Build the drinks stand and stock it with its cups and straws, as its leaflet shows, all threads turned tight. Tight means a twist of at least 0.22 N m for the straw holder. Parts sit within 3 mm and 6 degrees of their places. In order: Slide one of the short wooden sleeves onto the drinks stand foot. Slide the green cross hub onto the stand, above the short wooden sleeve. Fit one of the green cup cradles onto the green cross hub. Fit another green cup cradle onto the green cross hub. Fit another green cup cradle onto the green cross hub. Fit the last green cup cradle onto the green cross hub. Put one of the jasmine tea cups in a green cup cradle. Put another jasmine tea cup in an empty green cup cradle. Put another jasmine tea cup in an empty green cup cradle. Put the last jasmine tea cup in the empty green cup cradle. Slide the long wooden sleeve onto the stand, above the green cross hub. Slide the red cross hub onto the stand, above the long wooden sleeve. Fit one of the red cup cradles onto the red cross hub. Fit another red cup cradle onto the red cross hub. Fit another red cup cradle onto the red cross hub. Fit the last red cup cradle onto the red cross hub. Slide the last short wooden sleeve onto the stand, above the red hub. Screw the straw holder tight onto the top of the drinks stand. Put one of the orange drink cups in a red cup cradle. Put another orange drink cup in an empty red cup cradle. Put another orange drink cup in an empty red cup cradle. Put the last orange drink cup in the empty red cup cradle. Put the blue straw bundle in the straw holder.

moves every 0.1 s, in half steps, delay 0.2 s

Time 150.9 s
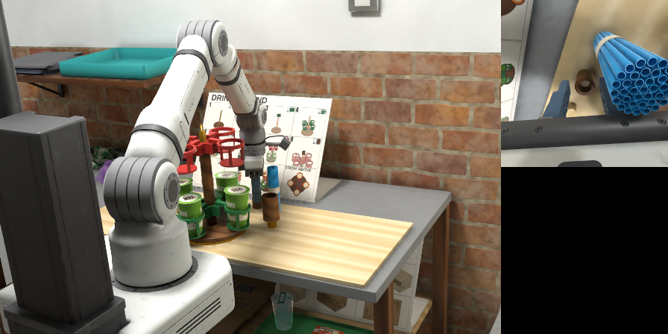C519 R494672680500600501495501400040e473554612

hold
hold
R500500500
hold
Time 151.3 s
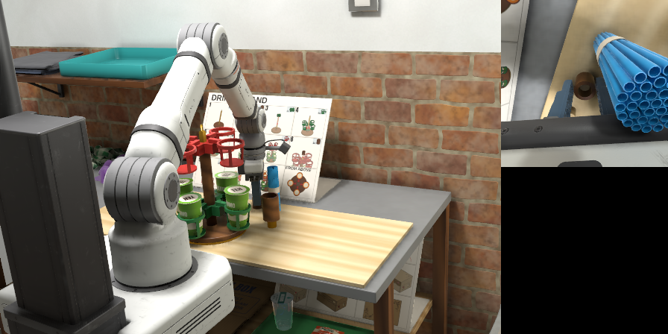C519 R494674680500600501495501400027e472555612

hold
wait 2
R500492500
R500482500
R500468500
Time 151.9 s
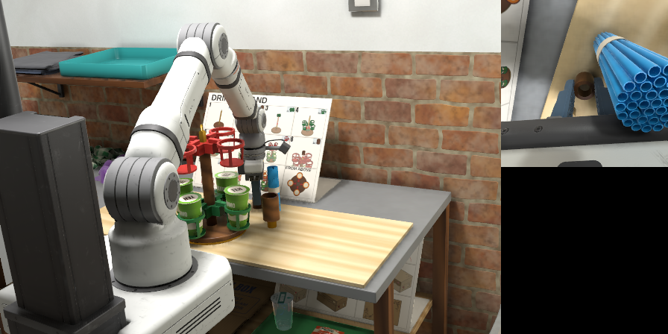C519 R494674680500600501495501400025e472555612

R500452498
R501416496
R501382494
R500362488
